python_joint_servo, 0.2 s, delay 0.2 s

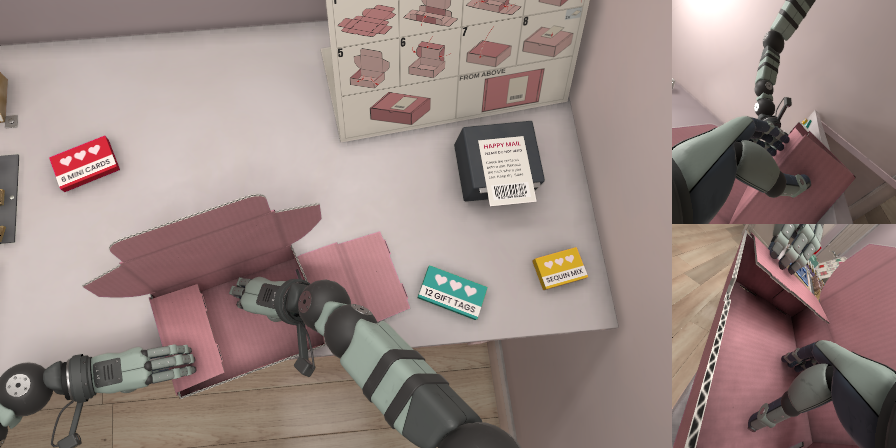R joints 102 15 44 73 10 -22 -81, 579 -23 814, 0 1 -100, 36 93 1, 78, tips 12 -7 104, 17 82 106, 4 85 105, -10 86 102. L joints 97 48 38 93 -33 -37 -97, 488 107 870, 10 -64 -76, -11 75 -65, 48, tips 13 -9 104, 18 -70 105, 3 -69 106, -10 -70 102. Torso joints 685. Base. Camera 453 -122 1785, 26 -2 -97, -6 -100 1
right.servo_j([1.781, 0.253, 0.774, 1.275, 0.183, -0.387, -1.418])
right.gripper.move(0.078)
right.move_thumb(0.012, -0.007, 0.104)
right.move_index(0.017, 0.082, 0.106)
right.move_middle(0.004, 0.085, 0.105)
right.move_ring(-0.010, 0.086, 0.102)
left.servo_j([1.692, 0.837, 0.669, 1.618, -0.571, -0.648, -1.690])
left.gripper.move(0.048)
left.move_thumb(0.013, -0.009, 0.104)
left.move_index(0.018, -0.070, 0.105)
left.move_middle(0.003, -0.069, 0.106)
left.move_ring(-0.010, -0.070, 0.102)
torso.move(0.685)
base.move(0.000, 0.000, 0.000)

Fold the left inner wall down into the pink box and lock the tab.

right.servo_j([1.754, 0.242, 0.766, 1.248, 0.177, -0.389, -1.421])
right.gripper.move(0.080)
right.move_thumb(0.012, -0.007, 0.105)
right.move_index(0.017, 0.087, 0.104)
right.move_middle(0.003, 0.087, 0.106)
left.servo_j([1.685, 0.831, 0.674, 1.606, -0.572, -0.653, -1.684])
left.gripper.move(0.047)
left.move_thumb(0.013, -0.009, 0.105)
left.move_middle(0.003, -0.069, 0.105)
left.move_ring(-0.010, -0.069, 0.102)
